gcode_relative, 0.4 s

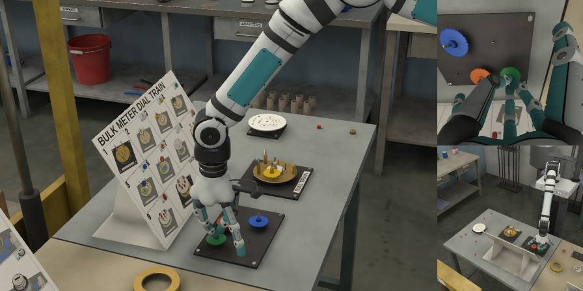R 617 218 52, 0 0 -100, 81 59 0, 1, tips 0 -7 147, 100 -32 139, 5 6 149, -6 8 147, -101 -33 138. Base. Camera 148 1213 852, 37 -80 -47, -92 -40 -4

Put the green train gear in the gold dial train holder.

G91 G1 X-3.7 Y-18.9 Z40.4 A0.0 B0.0 C4.2 S0.0
M100 (little) 3.3 1.4 2.4
